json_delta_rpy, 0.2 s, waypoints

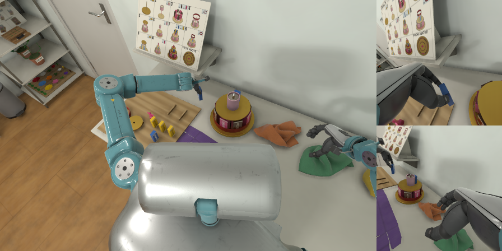R 482 -147 293, -14 40 -90, 94 33 0, 63, tips 15 8 124, 21 85 125, 4 86 125. L 577 387 215, 27 -21 -94, -63 -78 0, 16, tips 15 -25 124, 15 -67 125, 7 -45 62. Base. Camera -7 -57 990, 41 39 -83, 55 -83 -12

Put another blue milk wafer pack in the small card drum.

{"right": {"position": {"x": -0.1, "y": 0.2, "z": -0.5}, "thumb": {"thumb_x": -0.1, "thumb_y": 0.3, "thumb_z": 0.0}, "index": {"index_x": -0.2, "index_y": -0.3, "index_z": 0.0}, "middle": {"middle_x": 0.0, "middle_y": -0.4, "middle_z": 0.0}}, "left": {"position": {"x": 13.9, "y": -49.7, "z": 23.8}, "rotation": {"roll": -0.3, "pitch": 0.1, "yaw": -9.3}, "grip": 0.01, "thumb": {"thumb_x": 0.8, "thumb_y": -10.8, "thumb_z": -2.2}, "index": {"index_x": 2.3, "index_y": 10.1, "index_z": -2.1}, "middle": {"middle_x": 0.0, "middle_y": 0.0, "middle_z": -0.1}}, "base": {"forward": -0.1, "left": 0.0, "turn_left": 0.0}}
